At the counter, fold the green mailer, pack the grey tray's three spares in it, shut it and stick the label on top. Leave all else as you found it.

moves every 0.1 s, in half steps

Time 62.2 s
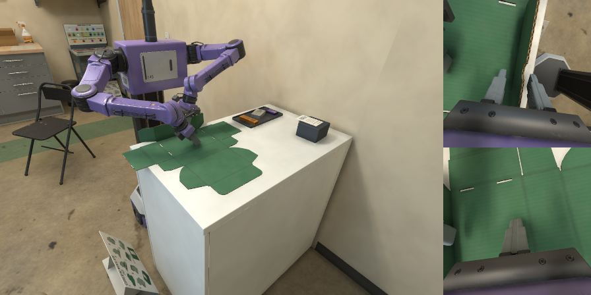C532 R479633475545582536563500422000e372582468 L457629501474594478436500577040e521548574

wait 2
L503504496
L505504493
hold
L505504495
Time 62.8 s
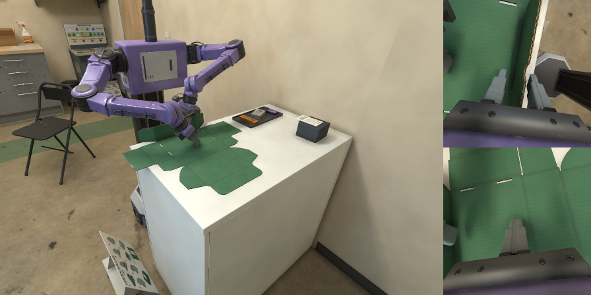C532 R479633475545582536563500422000e372582468 L457629501474594478436500577040e521548574

hold
hold
hold
R477468475 L501502496502500500460
R450420454
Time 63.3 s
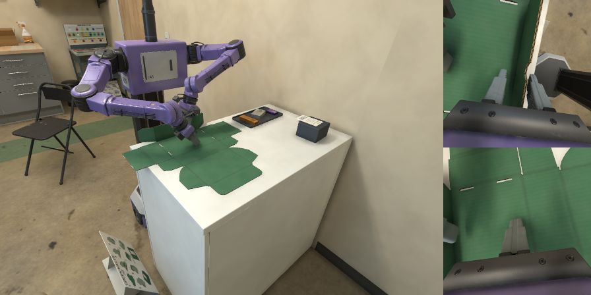C532 R479633475544582536563500422000e372582468 L458630501474594478436500577039e521548574

R424374439e430446487
R405360448500500498500 L498500500
R382388479505500493500
R365426515509500489500 L497500506
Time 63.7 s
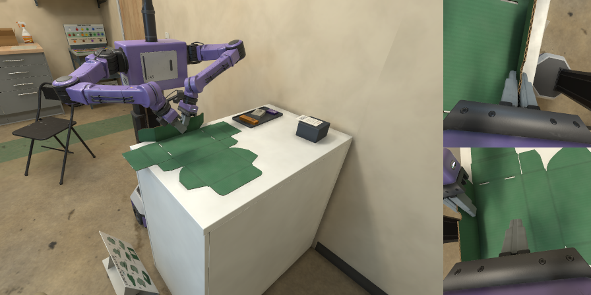C532 R465613466546582535562499422000e359573466 L458630500474594478436500577007e521548574

R353468549512500486500 L480500521500502500500
R349492567514500484500 L462500533500504500500
R347506578516500482500 L462500533
R347510584516502482500
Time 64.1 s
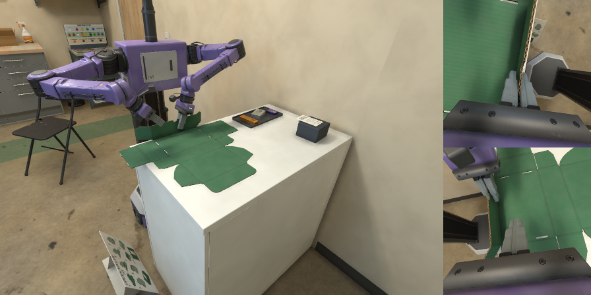C532 R438610475554573541562499421000e331571474 L453630505474594478437500578007e521548574

R348512586516502482500 L493500509500502500500
R350512586516500482500
R349512584518500482500
R357508579516500482500e413410642
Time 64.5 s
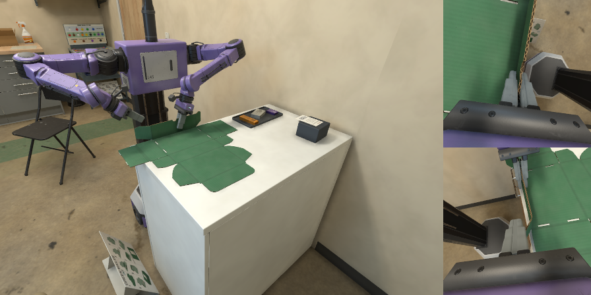C532 R413612488562563547561499421000e307559493 L452630505473594479437500578007e521547574

R396504557512500486500
R444502533507500493500
hold
hold
